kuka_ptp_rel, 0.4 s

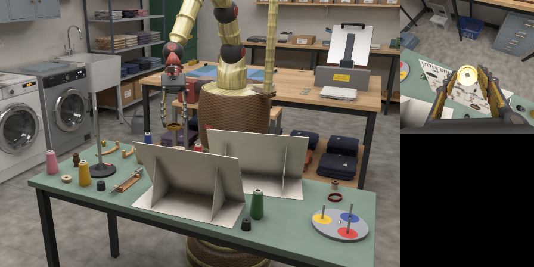R joints -17 26 10 104 70 20 87, 684 289 368, 40 46 -80, 73 -68 -2, 55. Torso joints 372. Base. Camera 1533 1287 805, -66 -67 -35, -71 70 1

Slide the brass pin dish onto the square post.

PTP_REL {A1 7.93, A2 -0.38, A3 -1.35, A4 0.30, A5 -4.76, A6 1.47, A7 4.12}
GRIP(45.6)
